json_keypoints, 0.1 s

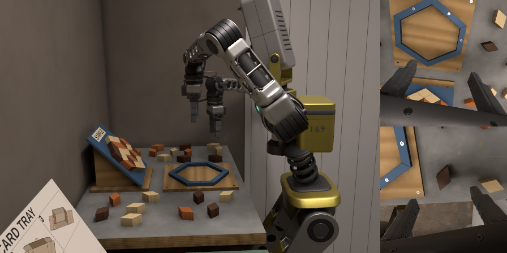R 265 -307 133, 0 0 -100, 27 -96 0, 80. L 332 -59 255, 0 0 -100, 0 100 0, 80. Base. Camera 240 1313 538, 8 -97 -23, -100 -8 -2
{"right": {"points": [264.6, -306.9, 253.4, 251.0, -259.2, 133.2, 278.0, -355.4, 133.5]}, "left": {"points": [332.6, -58.7, 374.7, 332.3, -8.8, 254.6, 332.5, -108.7, 254.7]}, "base": [0.0, 0.0, 0.000]}

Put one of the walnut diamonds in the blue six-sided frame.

{"right": {"points": [264.7, -306.8, 245.8, 254.8, -272.3, 125.7, 274.4, -342.3, 125.9]}, "left": {"points": [323.5, -40.3, 358.2, 319.5, -4.6, 238.1, 321.3, -77.3, 238.4]}}
